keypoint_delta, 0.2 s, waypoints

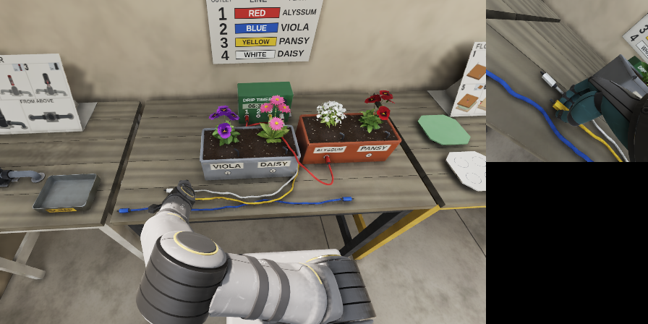R -198 704 369, -12 99 1, -3 -1 100, 10, tips 13 27 104, 20 50 105, 5 50 105. Base. Head -3 53. Camera 1558, 0 80 60, 100 0 0

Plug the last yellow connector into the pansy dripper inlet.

R530462500498501511502501491t502518493i498491496m500493496
